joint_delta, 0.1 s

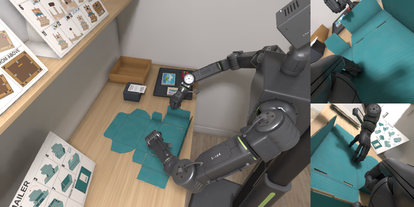R joints 35 53 -65 87 111 -37 -73, 463 -183 875, 8 22 -97, 31 92 23, 10, tips 13 13 90, 18 35 54, 5 37 62, -8 34 56, -17 32 50. L joints 42 28 -74 73 79 -39 -46, 484 52 813, 1 -2 -100, -27 96 -2, 81, tips 13 6 103, 18 -89 104, 3 -90 105, -11 -90 102, -24 -88 86. Torso joints 849. Base. Camera 253 688 1763, 27 -68 -69, -93 -38 1

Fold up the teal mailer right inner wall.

R506463480498462526539501t500499501i500499501m500500500r500500500l499500500 L501491496482503492491499t498500500m501501502 T499 B500500500
